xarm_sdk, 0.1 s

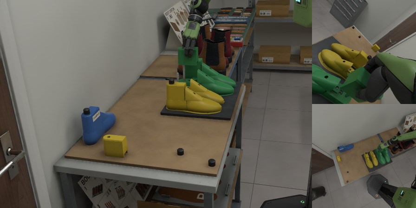R 450 -372 216, 17 -9 -98, 49 87 0, 39, tips 15 19 124, 23 73 125, 6 73 126, -11 43 56. Base. Camera 894 1314 746, -14 -90 -41, -98 19 -7
arm.set_servo_cartesian([450.2, -372.3, 216.2, 179.8, 11.3, 150.9])
arm.set_gripper_position(342)
arm.move_thumb(15.3, 19.0, 124.3)
arm.move_index(23.0, 72.6, 125.4)
arm.move_middle(5.9, 72.7, 125.5)
arm.move_ring(-10.7, 42.7, 55.8)
base.move(0.0, 0.0, 0.0)

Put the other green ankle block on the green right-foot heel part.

arm.set_servo_cartesian([451.8, -372.1, 204.1, 179.8, 11.3, 151.0])
arm.set_gripper_position(212)
arm.move_thumb(20.1, 65.2, 105.3)
arm.move_index(20.8, 47.6, 117.4)
arm.move_middle(5.0, 48.8, 116.0)
arm.move_ring(-10.7, 42.8, 55.7)
